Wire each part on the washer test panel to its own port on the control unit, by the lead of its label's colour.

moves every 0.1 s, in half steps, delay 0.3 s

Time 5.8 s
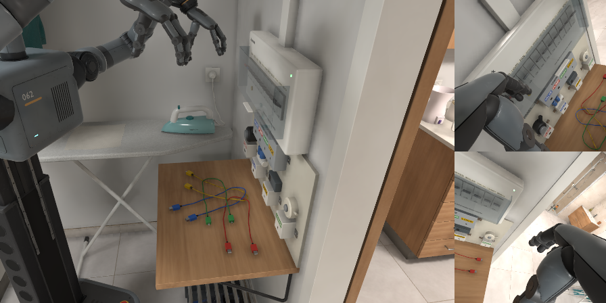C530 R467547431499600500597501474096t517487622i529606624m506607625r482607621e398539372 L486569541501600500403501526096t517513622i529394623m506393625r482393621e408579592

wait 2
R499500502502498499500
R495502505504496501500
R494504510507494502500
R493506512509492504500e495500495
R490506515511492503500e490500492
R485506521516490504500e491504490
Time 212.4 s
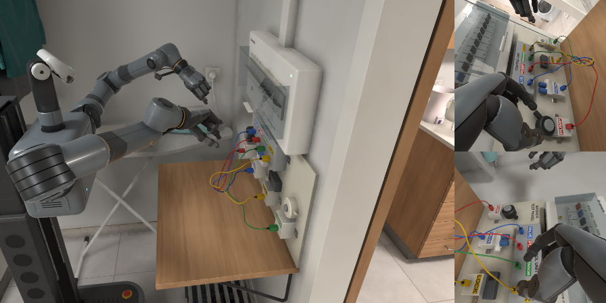C530 R499623476572570497524479595018t517522623i526570625m506544575r487540566e421588374 L483622562549585519442515580017t516477623i526430625m506456575r487459567e375625605

done
